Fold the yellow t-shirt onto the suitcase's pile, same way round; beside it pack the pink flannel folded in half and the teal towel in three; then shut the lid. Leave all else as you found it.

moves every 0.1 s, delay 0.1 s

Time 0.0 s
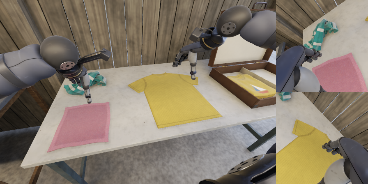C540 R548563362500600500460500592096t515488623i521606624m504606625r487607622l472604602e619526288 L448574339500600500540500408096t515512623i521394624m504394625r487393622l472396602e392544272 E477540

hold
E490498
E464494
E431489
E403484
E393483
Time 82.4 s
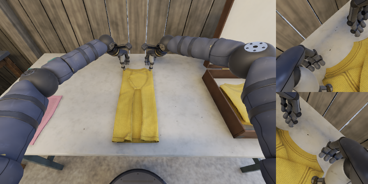C549 R515610401486599497474500596045t515517624i521577625m504577625r488578622l472579609e573544316 L478611403514599497475500403045t515483624i521423625m504424625r487422622l472421609e422564314 E500549

hold
R501503501 L501503501
R500506502 L501505502
R500508502 L501508502
R500509502 L500509502
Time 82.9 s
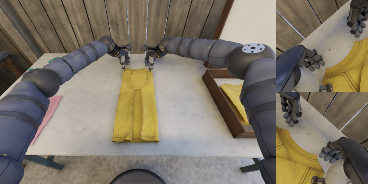C549 R515613402486599497474500596045t515517624i521577625m504577625r488578622l472579609e573546316 L479614404514599496475500403045t515483624i521423625m504424625r487422622l472421609e423565314 E500549

R500509501 L500509501
R500510500 L501508500
R500509500 L501508500
R500507501 L500507500
R500505500
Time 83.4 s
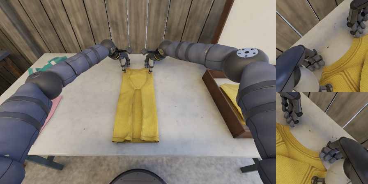C549 R515617403486599497474499596046t515516624i521577625m504577625r488578622l472579609e572549317 L479617404514599497475500403045t515483624i521423625m504424625r487422622l472421609e424567314 E500549

hold
L500504501
hold
Rt500504501i500496500m500496500r500495500l500495500 Lt500496500i500504500m500504500r500504500l500503500
R500504500t500505500i500495500m500495500l500494500 L499504500m500505500r500505500l500504500
R500504499t500505500i500495500m500495500r500494500l500494500 L499504499t500496500i500505500r500505500
R501505498t500505500i500495500m500495500r500494500l500495500 L499504499t500496500i500504500m500505500r500505500l500504500
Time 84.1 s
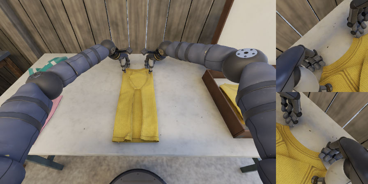C549 R515617402486599497474500596038t515519624i521572625m504572625r488573622l472573609e572548317 L479617404514599497475500403038t515481624i521427625m504428625r487427622l472425609e424567314 E500549

Ri500495500m500495500r500494500l500495500 L499504499i500504500m500505500r500505500l500504500
R501505499t500504500i500495500m500495500r500494500l500495500 L499504498t500496500i500504500m500505500r500505500l500504500
R501505498t500505500i500495500m500495500r500494500l500495500 L499504498i500504500m500505500r500505500l500504500
Rt500505500i500495500m500495500r500494500l500495500 L499504499t500497500i500504500m500505500r500505500l500505500
R500505499t500505500i500495500m500495500r500494500l500495500 L499504499t500497500i500504500m500505500r500505500l500505500
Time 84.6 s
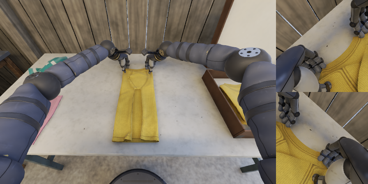C549 R515617401486599497474500596026t515524625i521565626m504565625r488563622l472566609e573548317 L478617403514599497475500403027t515476624i521433625m504435625r487434622l472431610e422567314 E500549

R501505498t500506500i500495500m500495500r500494500l500495500 L499504498t500497500i500504500m500505500r500505500l500506500
R501505498t500506500i500494500m500495500r500494500l500495500 L499504498t500497500i500504500m500505500r500505500l500506500
R501505498t500506500i500494500m500494500r500494500l500495500 L499504499t500497501i500504500m500505500r500505500l500506500e496498499
Rt500507500i500494500m500494500r500494500l501495500 L499504499t500497501i500505500m500505500r500505500l500506500
R501505499t500507500i500494500m500494500r500494499l501495500 L499504498t500497501i500505500m500505500r500505500l500506500
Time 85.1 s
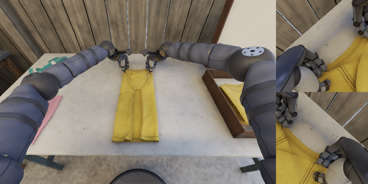C549 R516616400486599497474499596013t515529625i521557626m504557626r487554622l472558609e575547316 L478617402514599497475500403016t515472624i521439625m504443625r487442622l472440610e420566314 E500549

R501505498t500508499i500494499m500494499r500494499l500495500 L499504498499500500500t500495500i500505500m500505500r500505500l500506500
R501506498t500509499i500493499m500493499r500494500l500495500 L499504498t500494500i500505500m500506500r500505500l500506500
R501506498t500509499i500494499m500494499r500496500l500495500 L499504498t500494500i500505500m500506500r500505500l501506500
R501505497t499503499i500495498m500494499l500496500 Lt500494500i500506500m500506500r500505500l501506500
Rt500511497i500495498m501496498 L498505499t500493499i500507499m500505499r500505500
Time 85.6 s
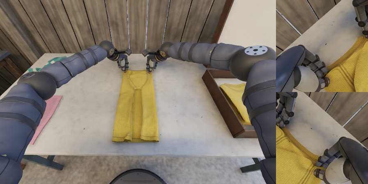C549 R516616399486599497474499596001t516535625i521550626m503552626r487547622l472550609e576546316 L478616401514599496475500403004t515466625i521445626m504449627r487450622l472449610e419566313 E500549

Rt502527489i499487494m501492495 Lt500494499i500508498
Rt504540480i497479490m501489494 L499505499t501489497m500505497
R500505499t505543476i496477488m501487493 Lt503474490i499513494m501509495
Rt505539477 Lt505461480i498520490m502513493
Lt506458476i497522488m502514492
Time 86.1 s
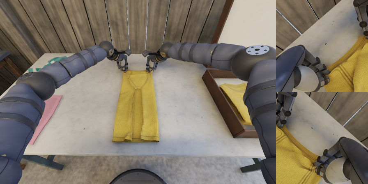C549 R516616398486599497474499596000t515540624i522551626m504550625r487547622l472549609e576546316 L478616400514599496475500403000t515463625i522449626m503451626r487453622l473451610e419566313 E500549

Rt505538477i496475487
Li497524488
R500499499e500494499 L499499500500500500500
R500492499501500500500 L499492499501500500500i497524488
R500486498502500500500 L500485497502500500500
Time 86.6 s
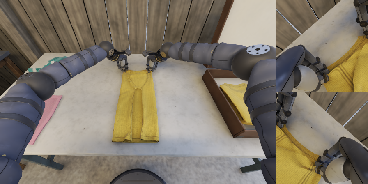C549 R516616398486599497474499597000t516541624i522551626m506551626r487547622l472549609e576544315 L478616400514599497475500403000t515461624i522448626m503452626r487453622l473451610e418566312 E500549

R501481496502500500500 L500480495502500500500
R501479494503500500500 L500479493503500500500
R500480493504500500500 L500480492504500500500
R500482491504500500500 L499482489504500500500
R500482488504500500500e509479492 L499482486504499500500
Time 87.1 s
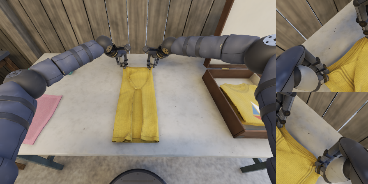C549 R516605395486599504474493596000t516541624i522551626m506551626r487547622l472549609e581535312 L478605396514599503475507404000t515461624i522448626m503452626r487453622l473451610e411562310 E500549

R500482484504500500500 L500482484504499500500
R499483481504500500500 L500483481504500500500
R500485480504501500500 L499485480504500500500e484492493
R500487480503501500500 L499488480503500500500
R500490481503500500500 L499490481503500500500
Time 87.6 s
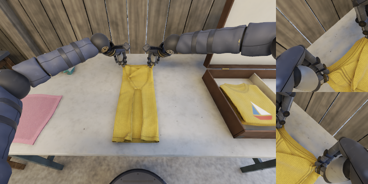C549 R516597385486598512475485596000t516540624i522552626m506551626r487547622l472549609e587526307 L478597386514598511476514404000t515461624i522448626m503452626r487453622l473451610e402559306 E500549

R500493483502500500500 L500492483503500500500
R500495489501500500500 L500495489
hold
hold
hold
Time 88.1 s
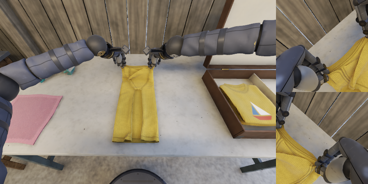C549 R516594380486598514475483595000t516540624i522552626m506551626r487547622l472549609e590524305 L478594381514598514476517405000t515461624i522448626m503452626r487453622l473451610e399559304 E500549

hold
hold
hold
B494500500
B481500500
R500499498501500500500 B466500500
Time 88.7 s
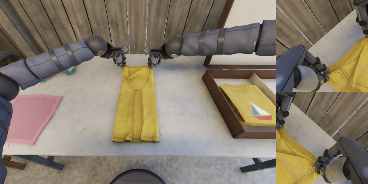C549 R516595380486598513475484595000t516540624i522552626m506551626r487547622l472549609e590524303 L478595381514598513476516404000t515461624i522448626m503452626r487453622l473451610e399559302 E500549

B454500499
B447500499
R500496495 B443500499
B445500499
B451500499
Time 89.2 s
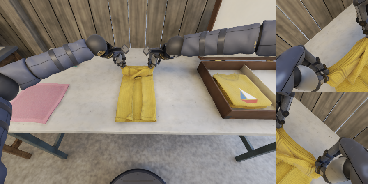C549 R516594381486598515475482595000t516540624i522552626m506551626r487547622l472549609e590525303 L478594382514598514475517405000t515461624i522448626m503452626r487453622l473451610e399559302 E500549

B462500500
B476500500
hold
hold
hold
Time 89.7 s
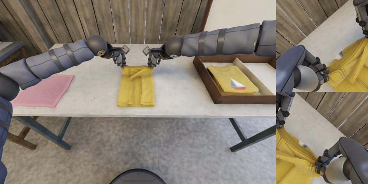C549 R516594381486598515475482595000t516540624i522552626m506551626r487547622l472549609e590525306 L478594382514598514476517405000t515461624i522448626m503452626r487453622l473451610e399559305 E500549

hold
hold
hold
hold
hold
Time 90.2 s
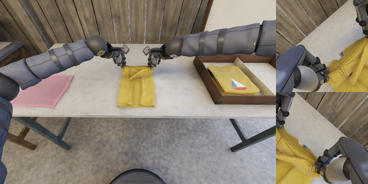C549 R516594380486598514475483595000t516540624i522552626m506551626r487547622l472549609e590524305 L478594381514598514476517405000t515461624i522448626m503452626r487453622l473451610e399559304 E500549

R500500493501500500500 L500500493501500500500
R499500485503500500500 L500501485503500500500
R499502481504500500500 L499502481504499500500
R500504480504500500500 L499503480504499500500
R500505479504500500500 L499505479504500500500
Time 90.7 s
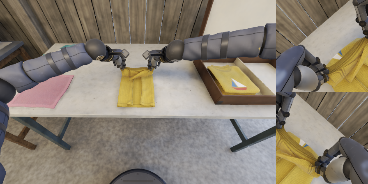C549 R516595374486597518475479594000t516540624i522552626m506551626r487547622l472549609e595526304 L477595376514597518476521405000t515461624i522448626m503452626r487453622l473451610e395561301 E500549

R499506478505501500500e511506496 L500506477505500500500
R499507477505501500500e509507497 L499508476505500500500
R499508476505500500500e508509498 L499509476505500500500
R499509476505500500500 L500509476505499500500
R500510477505500500500 L500510476505499500500
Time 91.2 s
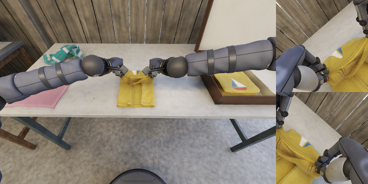C549 R515599361486595529476469592000t516540624i522552626m506551626r487547622l472549609e600531302 L477599362514595529477531408000t515460624i522448626m503452626r487453622l473451610e389565296 E500549

R500512478505500500500 L500511477505500500500
R499513479505500500500 L499512479505500500500e493509491
R500514480504501500500 L499514480504500500500e495509492
R500514481504501500500 L499515481504500500500e496511492
R500514483504500500500 L500514483504500500500
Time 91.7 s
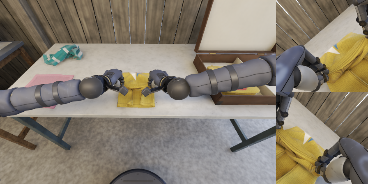C549 R515605351486592536477461589000t516541624i522552626m506551626r487547622l472549609e602539303 L477605352514592536477539411000t515460624i522448626m503452626r487453622l473451610e386571291 E500549

R500514485503500500500 L500514485503500500500
R500513487503500500500e498512503 L500513487503499500500
R499512489503500500500e497508504 L500512489503499500500
R499507494e499507502 L500507493
R500502498e501504500
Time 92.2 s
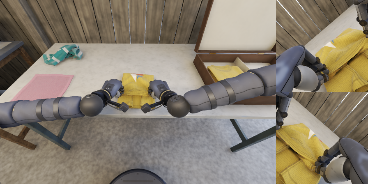C549 R515612344486590542477456587000t516541624i522552626m507551626r487547622l472549609e601545304 L477612345514590542478544413000t515460624i522448626m503452626r487453622l473451610e385577288 E500549

R501500500e500499500 L500501500
hold
hold
hold
hold
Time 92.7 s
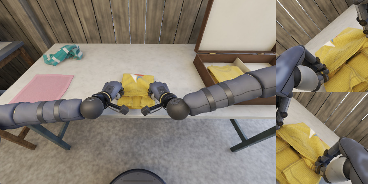C549 R515612344486590542477456587000t516541624i522552626m507551626r487547622l472549609e601545304 L477612344513590542478544413000t515460624i522448626m503452626r487453622l473451610e385577288 E500549

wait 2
L499500497
R500501500 L499501495
R499501499 L499501493
R499501499 L499501491
R499501499 L499501491
R500501498 L499501491
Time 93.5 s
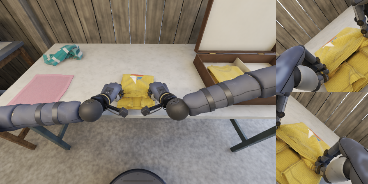C549 R515613344486590542477456587000t516541624i522552626m507551626r487547622l472549609e600546305 L476613341513590542478544413000t515460624i522448626m503452626r487453622l473451610e384578286 E500549

R500501499 L499501492
R500501499 L499501494
hold
L500500499
hold
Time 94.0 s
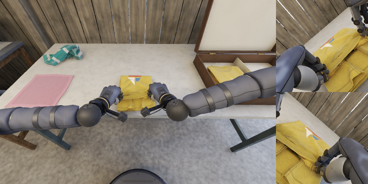C549 R515613343486590542477456587000t516541624i522552626m507551626r487547622l472549609e600546305 L476613338513590542478544413000t515460624i522448626m503452626r487453622l473451610e383579285 E500549

hold
R500500500498500500500t504536479i496476488m498488493r500501500 L500500500498500500500t505463479i497523488m502512493r500499500l499499500
R500500500496500500500t502522489i498488494m498497496r499507501l498506501 L500500500496500500500t503477489i498511494m501502496r500492501l500496500
R500500500495500500500t499498498i499508500m498509499r499516501l499516501 L500500499496501500500t501501498i499493499m501489499r499486501l498483501
R500500499495499500500t498484501i499512499m498516500r499519500l500518500 L500500499496501500500t500515501i500484500m501484500r499480500l500481500
R500500498495499500500t499481501i499516499m498516500r501513500 L499500499496500500500t500519502i500484499m501485500r501485499
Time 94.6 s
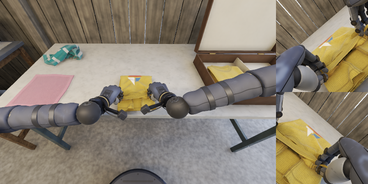C549 R514613343486592536476462589005t515538623i522557626m505559625r486561622l471563610e601544304 L476613338514592537477539411005t516461622i521441625m504443625r487440623l471438610e383577286 E500549

R501500498496500500500i499517499m498512501r501509499l501507499 L499500499496500500500t499517502i500486499m500483500r501491499l501494499
R501500497496500500500t500494500i499509500m499505500l501505500 L499500499496500500500t500506500i499491499m500491500r501496500l501495499
R500500496495500500500t500499500i500502500m500501500l501504500 L500500499496500500500t500501500i500498500m500497500r500498500
R500500496495500500500i500498501 L500500498495500500500t500499500m500502501l500497500
R500500497495499500500t500503500i500501500r500498500l500498500 L500500498495501500500t500492499i500501500m499500500r500501500l499500500e500492503
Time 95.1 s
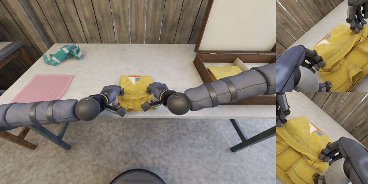C549 R515614341486595527476470592032t515523624i521571625m504570625r487570621l472572609e602542303 L476614337514595529477532408033t515476624i521427625m504429625r488430622l473429609e383575287 E500549

R500500496495499500500t501508499i500499500m500498500r500497500l500497500e499491499 L499500498496501501500t501485497i500504500m500501500l500501500
R500500494496500500500t501514497i500496498m500497499r500497500l500497500e498493500 L499500498496500501500t502479494i500508498m500503498
R500500492497500500500t501514497i500494499m500496499 L500500496496500500500t500506501i500503500m500501500r500499500l500499500
R501501491496500500500t499494501i500500501m500501500r500503500l500503500 L500500495496500500500i500500501l500499500
R501501490496500500500i500502501m500502501 L500500493496500500500m500499501
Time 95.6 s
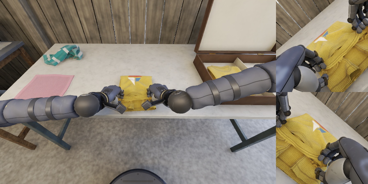C549 R515614336486597519475478594020t515532623i521568625m504568625r487568621l472570609e602540303 L476614334513597521476524406026t515472624i521431625m504431625r488430622l472429609e383573288 E500549

R500500488496499500500 L500500491496500500500
R500500487496499500500t500495501 L500500489496501500500
R501500486497500500500 L500500488496501500500
R501500484497500500500 L500500487496500500500
R500501484496500500500e498495500 L500501486496500500500
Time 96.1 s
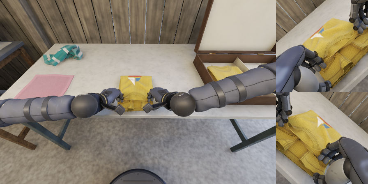C549 R515614329486598513475483595030t515524624i521569625m504569625r487570621l472572609e603539302 L476614328514598514476517404030t515475624i521431626m504430625r488430622l472429609e382572287 E500549

R500501483496500500500 L500501485496500500500
R500500483497500499500 L499501485496500500500
R501500489 L500500491497500500500
R500500497499499500500
R500500500 L500500500
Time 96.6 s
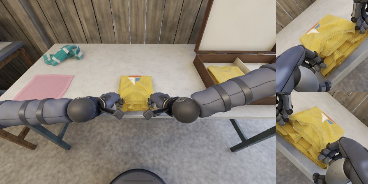C549 R515614323486599509474488596030t515524624i521569625m504569625r487570621l472572609e603538302 L476614322514599509476512404030t515475624i521431626m504431625r488430622l472429609e382572287 E500549

hold
R500499500t500496500i500504500m500504500r500504500l500504500 L500498500500501500500t500504500i500496500m500496500r500496500l500496500
R501494500t500493500i500508500m500508500r500507500l500508500 L499491501499504502500t500513500i500488500m500488500r500488500l500489500
R501489501t500493500i500507500m500507500r500507500l500507500 L498483502498507503500t500520500i500480500m500481500r500482500l500481499
R502487501 L499483503499510503500t500525500i500475500m500478501r500476500l500478496
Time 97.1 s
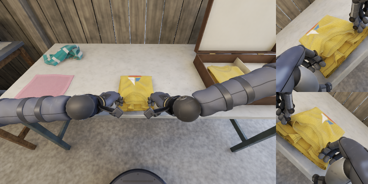C549 R516612323486599508474488596042t515519624i521576625m504576625r487576621l472579610e604536301 L475611323512599506470510405052t515486625i521420626m504419625r488419622l472417609e381569287 E500549

R503487501 L500487504499511503500t500526498i500476499m500475500r500476500l500479493
R504489502 L500489504499512502500t500518498m500482499l500486494
R506489503 L501489505500513502500i500492498m500489499r500491499
R508490504 L502490507500513502500r500496499l500498499
R510490504e510491488 L503491509500514502500e498488502
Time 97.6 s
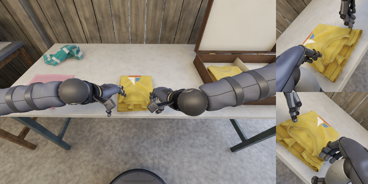C549 R519606324486599509474488596045t515517624i521577625m504577625r487578621l472579609e608532296 L476604325508600503449507414096t515512623i521397625m504394625r487395622l472396602e379563286 E500549

R513490505e512491485 L503491510500514502500
R514489506 L504491511500515502500
R516489507 L505491512500516502500
R518490508 L505492513500516502500
R520491508 L506494513500517502500
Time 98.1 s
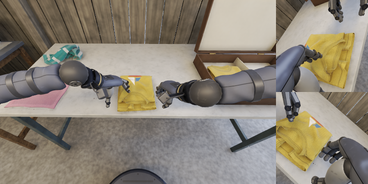C549 R527600328486599509474488596045t515517624i521577625m504577625r487578621l472579609e616529287 L478599331505600501426504433096t515512623i521398625m504394625r487394621l472396602e381558289 E500549

R521491509 L506495513500517502500
R522491510 L506495513500518502500
R522491510 L506496513500518502500
R523492511e516511479 L507498513500518502500
R523493511 L506499512501518502500
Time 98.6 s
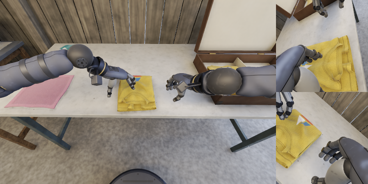C549 R539595333486599509474488596045t515517624i521577625m504577625r487578621l472579609e625532275 L481597339501600499408501461096t515512623i521398625m504394625r487394621l472396602e387557295 E500549

R522492512 L506500511501519501500
R520492513 L506500510500519500500
R518493513 L506500510500519500500
R516493513499501499500 L506501510500518500500e518501513
R515493514499501498500 L507501510500518500500
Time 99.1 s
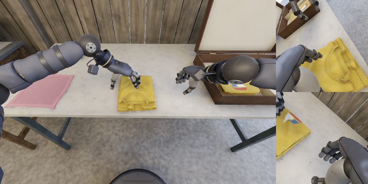C549 R550590341487599508474489596045t515517624i521577625m504577625r487578621l472579609e629534268 L485597345500600499400500499096t515512623i521398625m504394625r487394621l472396602e396559302 E500549

R513493514499500498500 L507501509501518500500
R512494515498500497500 L507501509500518500500
R512494516498500497500 L507501509500518500500
R512495516499500497500 L507501509500517500500
R512495516499500498500e495493505 L508502508500516500500
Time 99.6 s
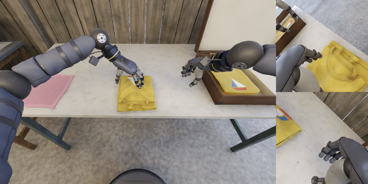C549 R556588348491599505474493596045t515517624i521577625m504577625r487578621l472579609e628532270 L488598349500600499404501529096t515512623i521398625m504394625r487393621l472396602e407561309 E500549

R511495517499500498500 L508502508501516500500
R510495517499500497500 L507502507501516500500
R509496517498500497500 L507502507500515500500
R508496517498500498500 L507502507500514500500
R508497516499500498500 L507502507500514501500
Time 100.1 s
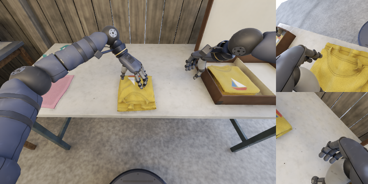C549 R562585358496600502473497596045t515517624i521577625m504577625r487578621l472579609e625529274 L492599353501600500417501555096t515512623i521398625m504394625r487393621l472396602e421561314 E500549

R507497515500500498500 L506503506500513501500
R506497515499500498500 L506503505500512500500e521495504
R506497514499500498500 L506503505501511500500e520494504
R506498513499500498500 L505503505501511500500
R505498512 L505503504500510500500
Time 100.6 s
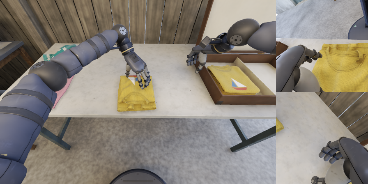C549 R565584365499600500473500596045t515517624i521577625m504577625r487578621l472579609e622527279 L495600356500600500432500573096t515512623i521398625m504394625r487393621l472396602e433559316 E500549

R503499507
hold
R499500500
hold
hold
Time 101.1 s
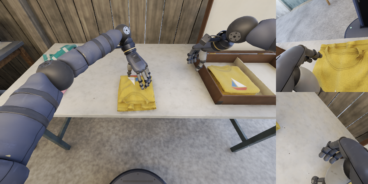C549 R566584367500600500473500596045t515517624i521577625m504577625r487578621l472579609e621527280 L496601357500600500435500576096t515512623i521397625m504394625r487393621l472396602e436558317 E500549

Lt500503499i500492497m500498499r500499500
Lt499511495i500485493m500492496r500495498l500498499
Lt499517490i500477486m500485490r500490495l499492494
Lt501520486i500480485m500484489r500482488l499487490
Lt500514489i500486489m500485488r500482486l498482484
Lt501507492i500493492m500489491
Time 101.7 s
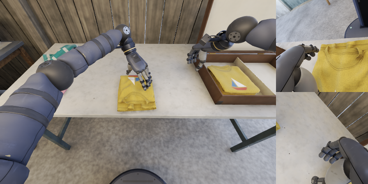C549 R566584367500600500473500596045t515517624i521577625m504577625r487578621l472579609e621527280 L496601357500600500435500576096t515532612i521375612m504378615r487380613l472387596e436558317 E500549

Li500497497r500493494
Lt500501498l499496495
L500501500
L499504502
L498508505
